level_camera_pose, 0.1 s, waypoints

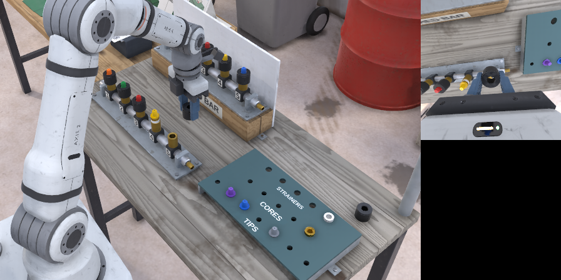R -61 886 1019, 0 100 0, 60 0 -80, 37. Base. Camera 1048, 0 70 72, 100 1 0
R485721505500600500560500420037 B500500500

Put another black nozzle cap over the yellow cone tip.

R468719512500600499583500444000 B501500500
